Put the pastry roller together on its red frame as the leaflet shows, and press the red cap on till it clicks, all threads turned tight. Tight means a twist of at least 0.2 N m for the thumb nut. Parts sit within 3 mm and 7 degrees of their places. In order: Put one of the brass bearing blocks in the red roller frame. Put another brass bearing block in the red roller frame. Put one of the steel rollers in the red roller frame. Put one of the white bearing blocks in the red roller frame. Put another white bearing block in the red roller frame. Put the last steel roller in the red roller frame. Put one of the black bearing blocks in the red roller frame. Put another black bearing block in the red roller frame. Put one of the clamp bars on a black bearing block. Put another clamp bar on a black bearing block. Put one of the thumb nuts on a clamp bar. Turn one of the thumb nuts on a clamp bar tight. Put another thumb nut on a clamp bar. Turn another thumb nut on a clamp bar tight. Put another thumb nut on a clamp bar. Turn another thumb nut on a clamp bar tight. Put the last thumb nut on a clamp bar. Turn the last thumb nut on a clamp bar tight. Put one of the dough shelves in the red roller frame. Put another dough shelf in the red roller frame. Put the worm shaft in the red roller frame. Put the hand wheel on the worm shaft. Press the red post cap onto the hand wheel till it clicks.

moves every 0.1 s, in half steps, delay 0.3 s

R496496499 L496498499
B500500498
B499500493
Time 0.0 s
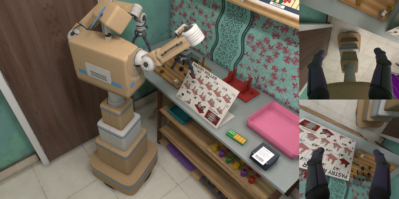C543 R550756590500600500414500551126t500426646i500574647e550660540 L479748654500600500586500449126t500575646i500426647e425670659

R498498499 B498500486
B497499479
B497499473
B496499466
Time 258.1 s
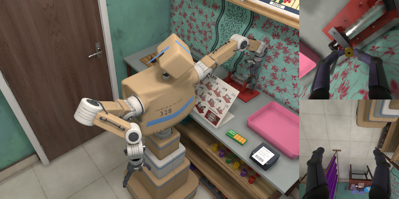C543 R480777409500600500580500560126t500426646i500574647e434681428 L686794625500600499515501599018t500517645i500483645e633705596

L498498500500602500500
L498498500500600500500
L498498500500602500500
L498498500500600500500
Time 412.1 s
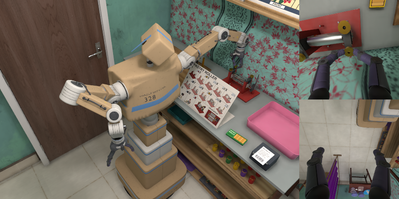C543 R457777438500600500580500560126t500426646i500574647e411681457 L664794656501600496470504595019t500517645i500482645e610707626

L496496498500608500500
L496496500500608500500
L496496500498608500500t500476489i500533483e508526501
L496496500498608500500
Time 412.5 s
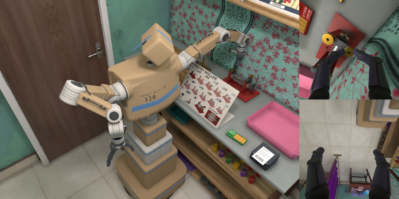C543 R457777438500600500580500560126t500426646i500574647e411681457 L664794655498600496548504588019t500518645i500482645e612709625

L496496500500606500500
L496496500500594500500
L496496500498578500500t500477489i500532484e504522506
L496496500498544500500
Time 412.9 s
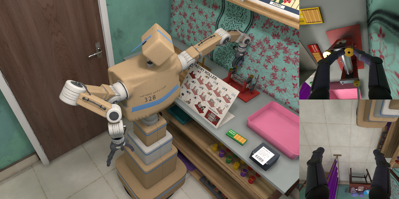C543 R457777438500600500580500560126t500426646i500574647e411682457 L664794655496600498593505535019t500518645i500482645e613712624

Li500531484
hold
hold
L494496500500498500500t500488496i500517494
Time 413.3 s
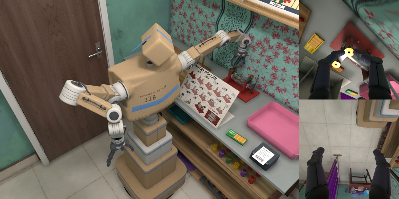C543 R457777438500600500580500560126t500426646i500574647e411682457 L664794655495600500598505481019t500518645i500482645e614715625

L494496500500492500500t500501500i500501500
L496496500500466500500t500502500i500498500
L496496502500436500500t500503500i500496500
L498496502500412500500
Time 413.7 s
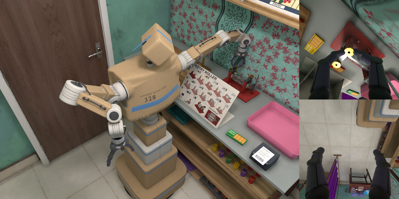C543 R457777438500600500580500560126t500426646i500574647e411682457 L664794655495600500598505482021t500519646i500482646e613715625

L498496500500398500500i500498500
L496496500502394500500
L496496500502392500500
L496494502502392500500t500501500i500499500
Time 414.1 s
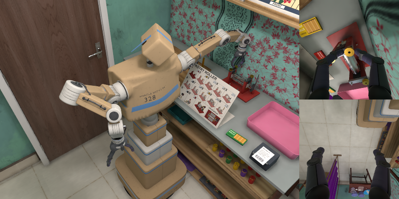C543 R457777438500600500580500560126t500426646i500574647e411681457 L664794655496600497591505541027t500522646i500479646e613712625

L496496502500394500500t500502500
L498496502500392498500
L498496500502394500500i500499501
L496496500502390500500
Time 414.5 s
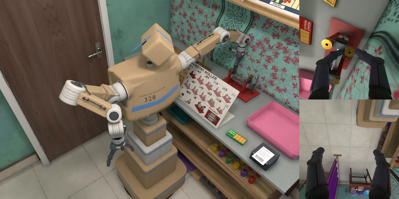C543 R457777438500600500580500560126t500426646i500574647e411681457 L664794655499600495533505594029t500523646i500478646e611709625

L496496500500394500500i500499500
L496496500500394500500i500499500
L496496500500390500500e498496502
L496496500500392500500
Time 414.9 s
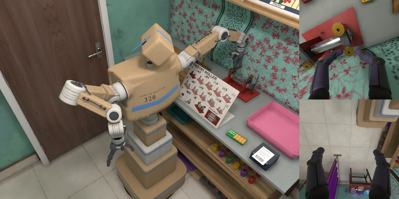C543 R457777438500600500580500560126t500426646i500574647e411681457 L664794655503600496455505589031t500524646i500477647e609707627

L496496500500394500500
L498496500500392500500
L498496500500392500500
L498498500500392500500
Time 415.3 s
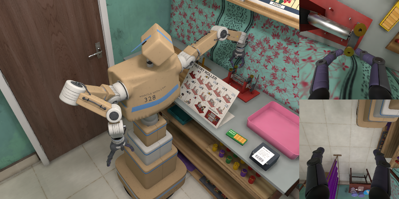C543 R457777438500600500580500560126t500426646i500574647e411682457 L664794655505600499404505529031t500524646i500476647e608706628

L496498500500394500500
L496498500500404500500
L496496500500422500500e511512491
L496496500500456500500
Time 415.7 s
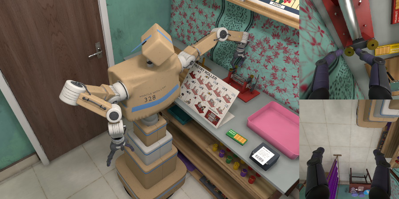C543 R457777438500600500580500560126t500426646i500574647e411682457 L664794655504600502413505451031t500524646i500476647e610710628

L496496502500484500500
hold
hold
L496496500500504500500t500495500i500506500
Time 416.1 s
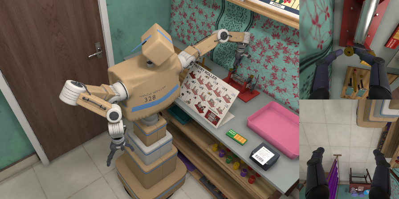C543 R457777438500600500580500560126t500426646i500574647e411681457 L664794655503600504437504423031t500524646i500476647e611712627

L496496500500506500500i500510500
L498496500500506500500i500505500
L498496500500510500500t500495500i500499500
L496498500500534500500t500493498i500511496
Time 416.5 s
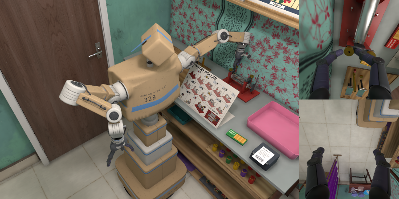C543 R457777438500600500580500560126t500426646i500574647e411681457 L664794655502600503436504423026t500522646i500479647e611712627

L496498500500564500500t500480491i500531485
L496496502500588500500t500470483i500545471
L496496502500600500500t500468481i500547467
L496496502500608498500t500468481i500547467
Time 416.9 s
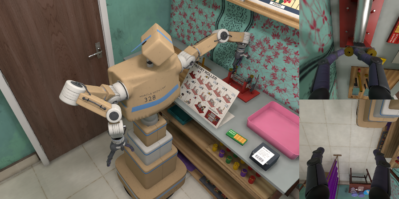C543 R457777438500600500580500560126t500426646i500574647e411681457 L664794655503600503418504443020t500518646i500482646e611711627

L498494502500608498500
L498494502500608500500
L498494500500610500500
L498494500500606500500
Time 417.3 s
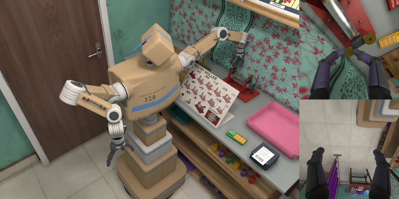C543 R457777438500600500580500560126t500426646i500574647e411681457 L664794655505600500400505507018t500517645i500482646e609708628

L498494500500606500500
L498494500500596500500
L498494500500578500500
L496496500500544500500
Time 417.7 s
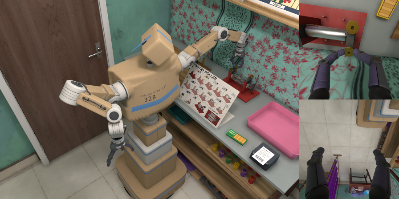C543 R457777438500600500580500560126t500426646i500574647e411681457 L664794656503600497444504583018t500517645i500483646e609707627

hold
hold
L496494500498536498500
L498494500498574500500
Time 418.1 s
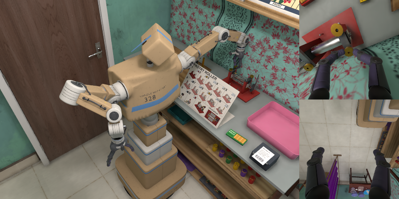C543 R457777438500600500580500560126t500426646i500574647e411682457 L664794656501600496478504597018t500517645i500483646e610707626

L498496500500590500500
L496494498500586500500
L496494498500554498500
hold
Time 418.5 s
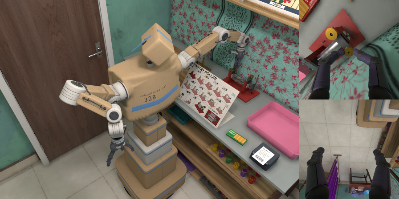C543 R457777438500600500580500560126t500426646i500574647e411682457 L664794656499600495512505599018t500517645i500483646e610708626

hold
L496494500500500500500
hold
hold
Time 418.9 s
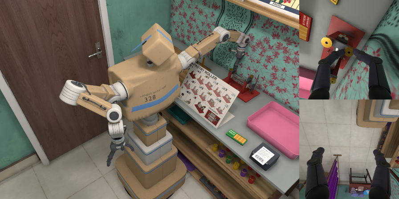C543 R457777438500600500580500560126t500426646i500574647e411682457 L664794656499600496544504590018t500517645i500483646e611708625

L496494500500526500500
L496494500500554500500
L496494498500566500500
L496494498498562500500
L496494500498538500500
L496494500500516500500
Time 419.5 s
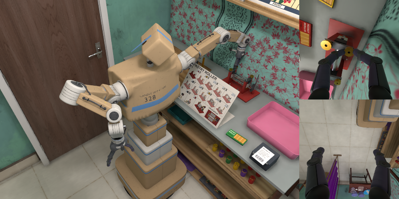C543 R457777438500600500580500560126t500426646i500574647e411682457 L664794656497600497565504576018t500517645i500483646e612709624

hold
hold
Lt500474487i500538478
Lt500491497i500514495
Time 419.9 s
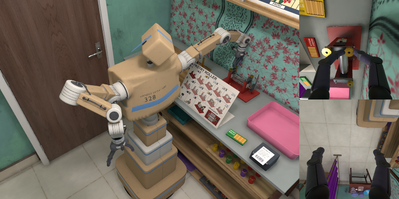C543 R457777438500600500580500560126t500426646i500574647e411682457 L664794656496600497580505560018t500517645i500483646e612710624

Lt500501500i500499500
Lt500503500i500497500
Lt500504500i500495500
Lt500508500i500491500
Lt500508500i500493500
Lt500504500
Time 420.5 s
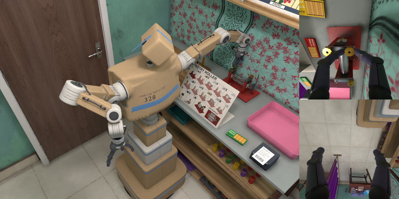C543 R457777438500600500580500560126t500426646i500574647e411682457 L664794655496600497581504559024t500521646i500480646e612710624

L496494500i500499500
L496478500
L496460502500498500500
L488460505500484500500
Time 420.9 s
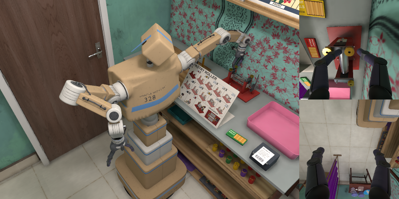C543 R457777438500600500580500560126t500426646i500574647e411681457 L664794655496600497581505559039t500528646i500473646e612710624

L475470510500468500500
L458482519502446500500
L444494526504426500500
L433502531504408502500
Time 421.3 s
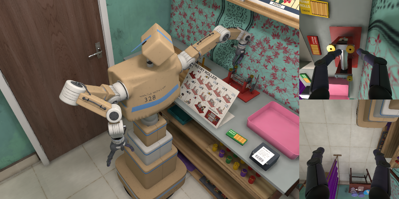C543 R457777438500600500580500560126t500426646i500574647e411681457 L662788656497600497576504565038t500528646i500473646e611706624

L425504534504396502500
L423506534504394502500
L421508534504392502500
L419508536502390502500e456482531
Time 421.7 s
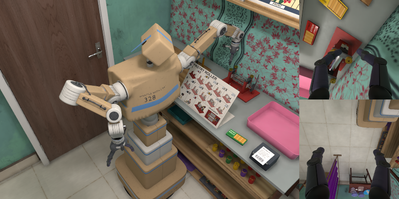C543 R457777438500600500580500560126t500426646i500574647e411681457 L650787662498600497525503597038t500528646i500473646e605697626

L421506536502392502500e454486531
L423506536502392502500
L423508534502392502500
L423508534502394502500
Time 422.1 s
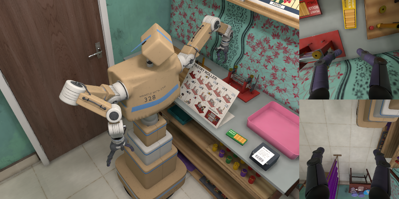C543 R457777438500600500580500560126t500426646i500574647e411681457 L632790671499600498439501579038t500528646i500473646e592691635

L421508534504390502500
L421508534504390500500
L423508534502394500500
L425512534500396500500e446514526
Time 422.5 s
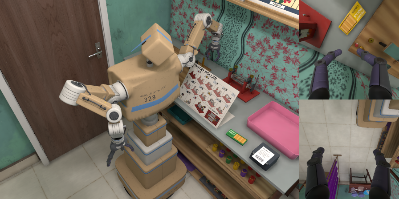C543 R457777438500600500580500560126t500426646i500574647e412681457 L618792677499600499402500520038t500528646i500473646e582691641

L429520533502402500500
L440542525502416500500
L456560519500436500500
L471564514500458500500
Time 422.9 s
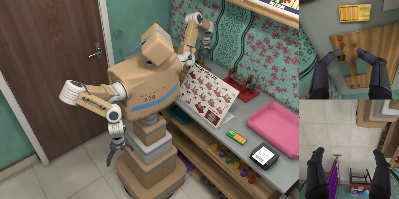C543 R457777438500600500580500560126t500426646i500574647e412681457 L602795685500600500417500444038t500528646i500473646e569693648

L483556507502478502500
L492544503502490500500
L496530502502496500500
L498520500
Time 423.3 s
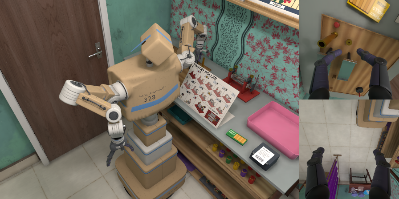C543 R457777438500600500580500560126t500426646i500574647e412681457 L593809689500600500448500415038t500528646i500473646e562705655

L498514498
L500510498
L500506500
L498502500
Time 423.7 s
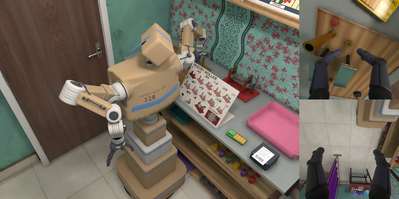C543 R457777438500600500580500560126t500426646i500574647e412681457 L593815689500600500450500414038t500528646i500473646e562709657

hold
hold
hold
hold
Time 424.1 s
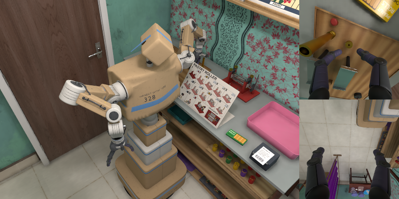C543 R457777438500600500580500560126t500426646i500574647e412681457 L593816689500600500450500414038t500528646i500473646e562710657

hold
L500496498
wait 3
L500514500
L502532500
L502540500
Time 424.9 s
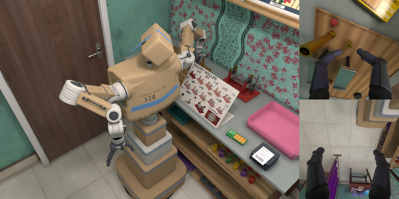C543 R457777438500600500580500560126t500426646i500574647e412681457 L593816689500600500450500414038t500528646i500473646e562709657

L500538498
L500530498
L500518500
L498512500
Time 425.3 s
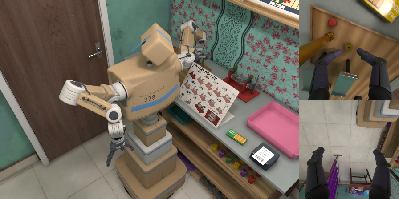C543 R457777438500600500580500560126t500426646i500574647e412681457 L593822689500600500449500414038t500528646i500473646e563714658

L498508498
hold
hold
hold
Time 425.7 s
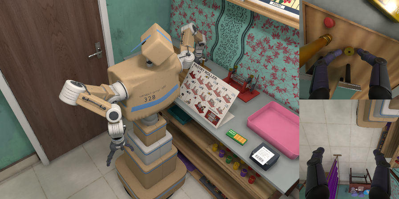C543 R457777438500600500580500560126t500426646i500574647e412681457 L593828689500600500450500414038t500528646i500473646e564719659

L498498500498500500500t500489500i500512500
hold
Lt500492500i500507500
Lt500498499i500505498
Lt500493497i500512495
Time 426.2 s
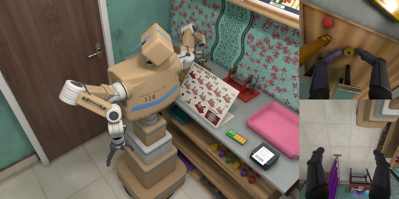C543 R457777438500600500580500560126t500426646i500574647e412681457 L593828689500600500450499414028t500522646i500478647e564719659

Lt500488495i500519492
L500484500i500517493
L500462500t500487495i500518493
L498432498
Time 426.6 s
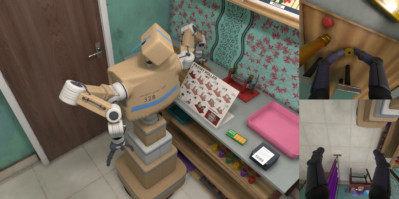C543 R457777438500600500580500560126t500426646i500574647e412681457 L593828689500600499449499414022t500520646i500482646e564719659

L500402496
L509392489500502500500e494420475
L526400476500504500500e504426470
L548422456500508500500e516442471
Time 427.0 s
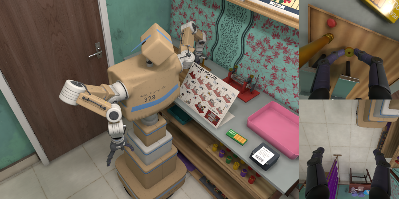C543 R457777438500600500580500560126t500426646i500574647e412681457 L593818689500600500449500414020t500519645i500482646e562709657

L569446437498510500500e530460474
L584460424498512500500
L593468417498514500500
L595472415498514500500
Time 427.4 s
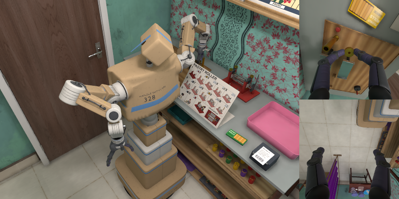C543 R457777438500600500580500560126t500426646i500574647e412681457 L599800683500600501447501415020t500519645i500482646e563698652

L595474415498514500500
L591474417500512500500
L593472415500514498500e564508475
L593474415500514498500
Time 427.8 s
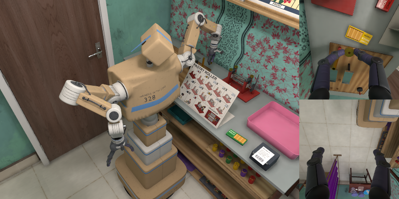C543 R457777438500600500580500560126t500426646i500574647e412681457 L621793664499600500438500422020t500519645i500482646e577693645

L595476415498514500500
L593480417500514500500
L593484417500514498500e579528442
L591486417500514498500e578528430
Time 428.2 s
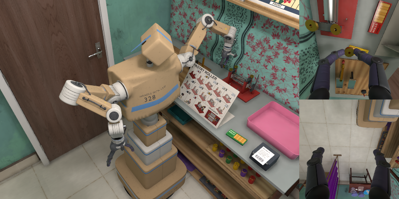C543 R457777438500600500580500560126t500426646i500574647e412681457 L639788648500600501431500428020t500519645i500482646e588694640

L582488424498512498500e570524421
L571490433498510498500e562524419
L558496446498510498500
L541504461500508498500
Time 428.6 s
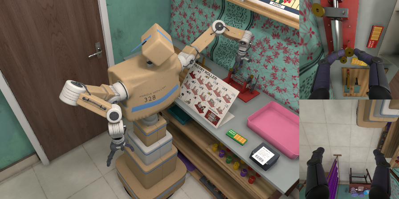C543 R457777438500600500580500560126t500426646i500574647e411681457 L659785630499600501424500435020t500519645i500482646e606699626

L524512476
L511514487498502498500
L504514496
L500510500
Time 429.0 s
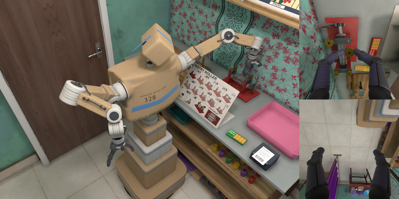C543 R457777438500600500580500560126t500426646i500574647e411681457 L672785618499600501420499440020t500519645i500482646e616703611

L498506500
L496502500
L496500502
hold
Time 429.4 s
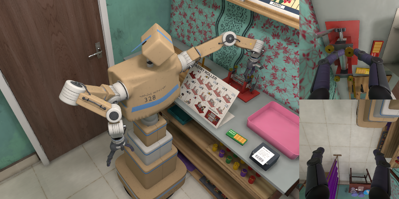C543 R457777438500600500580500560126t500426646i500574647e411681457 L674789616499600500419499441020t500519645i500482646e618706609

hold
hold
hold
hold
